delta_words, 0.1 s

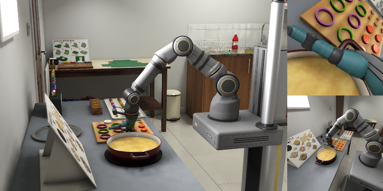R -64 590 1494, 4 90 -43, -5 44 90, 61, tips 101 3 43, 21 74 89, 3 79 93. Base. Camera 1424, 0 24 97, 100 0 0

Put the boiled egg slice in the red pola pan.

R left 1 away 3 tipaway 11 tipleft 2t500500500i501500500m500499500
